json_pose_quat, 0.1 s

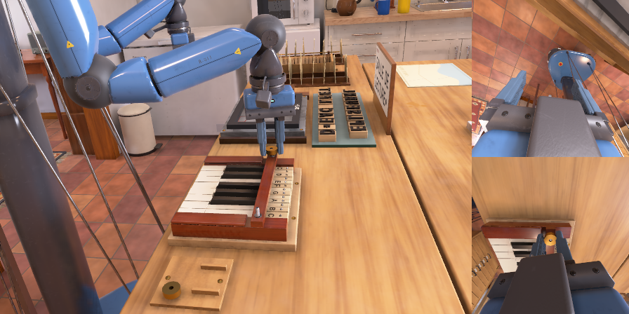R 441 -221 953, 0 0 -100, 99 -15 0, 24. L 300 300 1010, 0 0 -100, 0 -100 0, 94. Base. Camera 267 -950 1294, 12 89 -43, 98 -17 -9
{"right": {"position": [0.441, -0.221, 0.953], "rotation": [0.001, 0.757, 0.653, 0.001], "gripper": 0.024}, "left": {"position": [0.300, 0.300, 1.010], "rotation": [0.001, 1.000, -0.001, 0.001], "gripper": 0.094}, "base": [0.000, 0.000, 0.000]}

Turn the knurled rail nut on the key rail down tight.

{"right": {"position": [0.442, -0.221, 0.953], "rotation": [0.001, 0.892, 0.452, 0.001], "gripper": 0.019}}
